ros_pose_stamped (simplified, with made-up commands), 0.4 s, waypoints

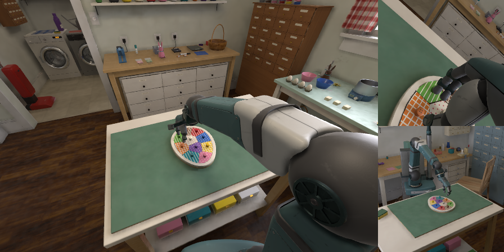R 501 205 102, -6 2 -100, 94 34 -5, 35, tips 15 22 124, 24 72 125, 6 72 125. Base. Camera 25 173 574, 75 0 -66, 0 -100 0
pose: {position: {x: 0.5008, y: 0.2053, z: 0.1020}, orientation: {x: -0.576, y: -0.817, z: 0.007, w: 0.030}}
gripper: {position: 0.0348}
thumb: {thumb_x: 0.0152, thumb_y: 0.0218, thumb_z: 0.1243}
index: {index_x: 0.0242, index_y: 0.0716, index_z: 0.1253}
middle: {middle_x: 0.0062, middle_y: 0.0715, middle_z: 0.1250}
base: {forward: 0.0000, left: 0.0000, turn_left: 0.000}

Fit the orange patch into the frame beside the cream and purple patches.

pose: {position: {x: 0.4915, y: 0.1693, z: 0.1833}, orientation: {x: -0.582, y: -0.813, z: -0.015, w: -0.006}}
gripper: {position: 0.0347}
thumb: {thumb_x: 0.0153, thumb_y: 0.0217, thumb_z: 0.1239}
middle: {middle_x: 0.0062, middle_y: 0.0716, middle_z: 0.1250}
base: {forward: -0.0001, left: 0.0000, turn_left: 0.000}
